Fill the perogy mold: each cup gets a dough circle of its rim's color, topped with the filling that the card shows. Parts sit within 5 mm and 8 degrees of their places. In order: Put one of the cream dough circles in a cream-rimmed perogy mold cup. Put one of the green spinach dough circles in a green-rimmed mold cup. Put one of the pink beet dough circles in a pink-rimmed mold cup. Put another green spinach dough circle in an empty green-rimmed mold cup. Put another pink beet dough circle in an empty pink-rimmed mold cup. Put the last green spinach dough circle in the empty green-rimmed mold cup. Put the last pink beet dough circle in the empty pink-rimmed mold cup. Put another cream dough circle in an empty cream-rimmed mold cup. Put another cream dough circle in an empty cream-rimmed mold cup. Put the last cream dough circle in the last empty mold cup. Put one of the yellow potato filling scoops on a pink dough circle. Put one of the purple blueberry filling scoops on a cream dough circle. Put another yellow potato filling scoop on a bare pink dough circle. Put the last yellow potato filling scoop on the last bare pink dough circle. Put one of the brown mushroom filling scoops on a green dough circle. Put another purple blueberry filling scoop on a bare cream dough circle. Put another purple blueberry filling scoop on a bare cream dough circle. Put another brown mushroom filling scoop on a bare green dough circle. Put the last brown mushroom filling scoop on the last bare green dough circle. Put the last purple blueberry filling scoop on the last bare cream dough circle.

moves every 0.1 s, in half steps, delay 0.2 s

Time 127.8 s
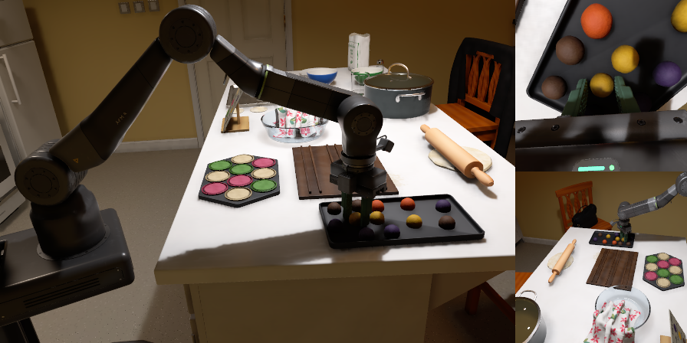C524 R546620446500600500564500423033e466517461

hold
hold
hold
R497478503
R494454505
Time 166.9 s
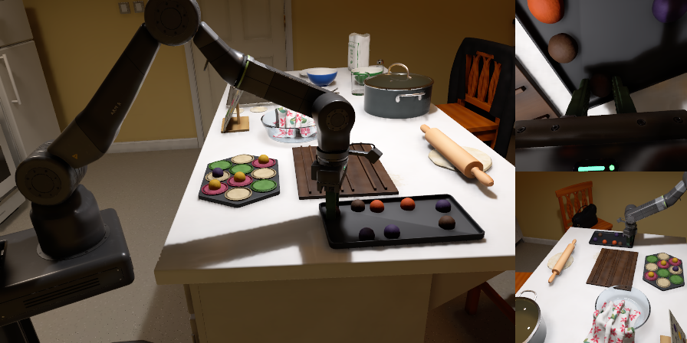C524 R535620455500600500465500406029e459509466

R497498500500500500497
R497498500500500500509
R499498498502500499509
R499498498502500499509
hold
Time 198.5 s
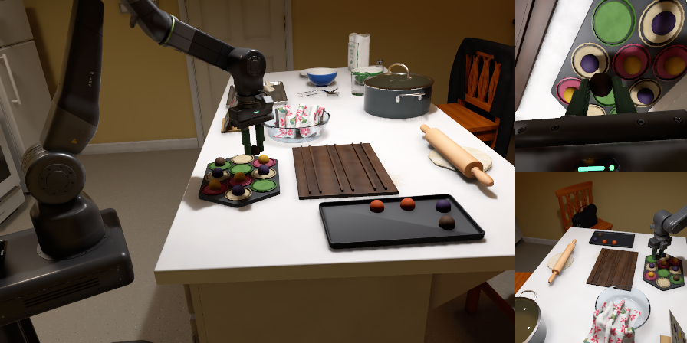C524 R485604516500600499418500443030e420487487

R474528525
R488518510
hold
hold
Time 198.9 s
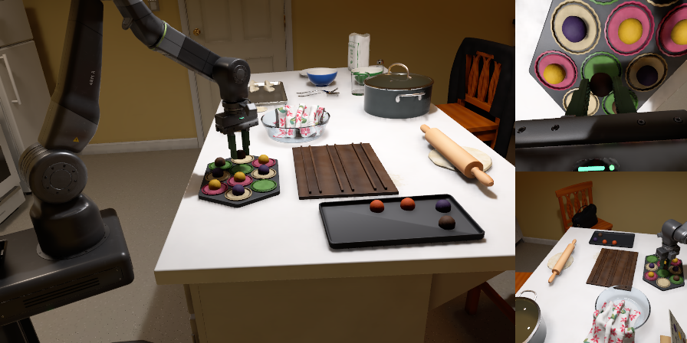C524 R480609521500600500418500443030e419488492

hold
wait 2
R500498497
R502498496
hold
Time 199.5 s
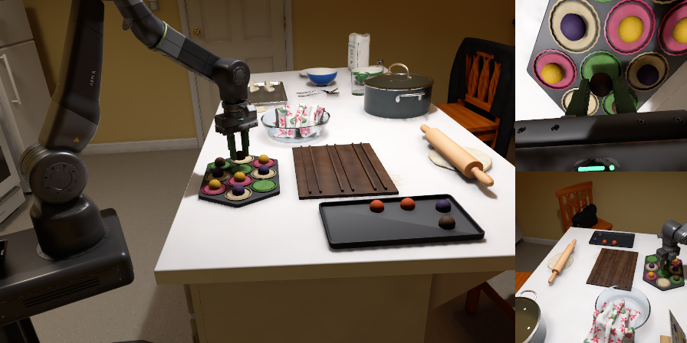C524 R480609521500600500418500443030e419488491

hold
hold
R496516498
R496532498
R499534498
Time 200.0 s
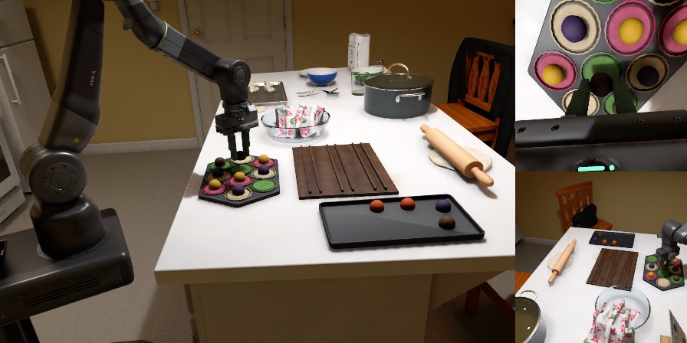C524 R481610520500600500418500443030e420488492

R499526498500500500512
R499516498
R499506498
hold
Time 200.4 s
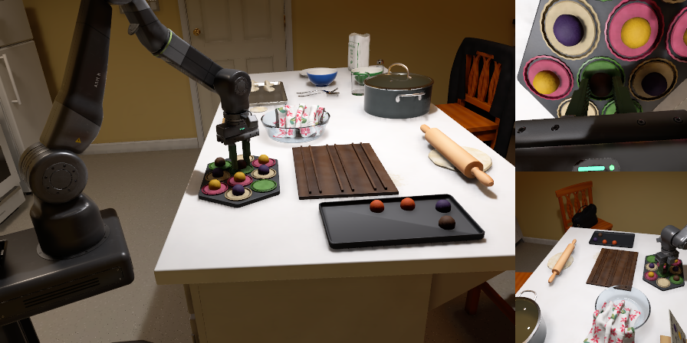C524 R481617521500600500418500443041e423491494

hold
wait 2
R499478498
R503456495
R529446475497494497500
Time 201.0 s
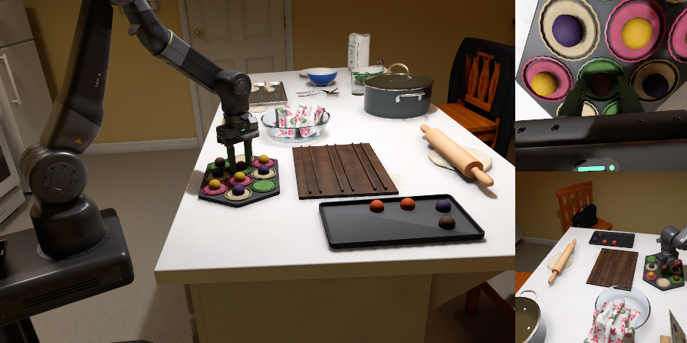C524 R481614520500600500418500443042e422490494

R558450453495490494500
R576462441493488495500
R580474434493488495500
R582482433492488494500
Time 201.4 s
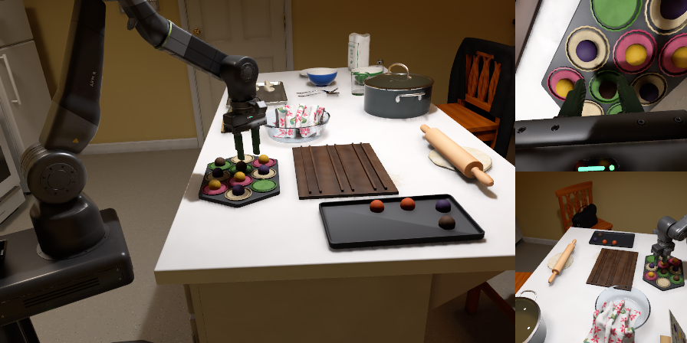C524 R494604510503600496422500437042e423488488

R582486433492488494500
R585490433493486492500
R585492433493486492500
R583492434493488492500
